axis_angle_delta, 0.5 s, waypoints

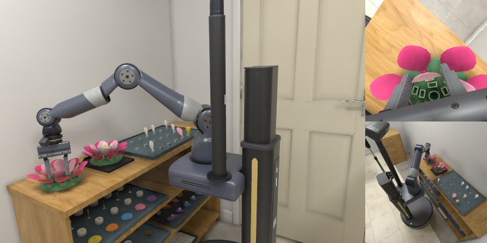R 498 421 68, -14 9 -99, 54 84 -1, 51. Base. Camera -411 939 468, 52 -82 -22, -85 -53 -4

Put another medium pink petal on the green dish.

position: -0.4 -0.3 3.3; rotation: -0.41 -0.91 0.01 1.4
base: 0.0 0.0 0.0
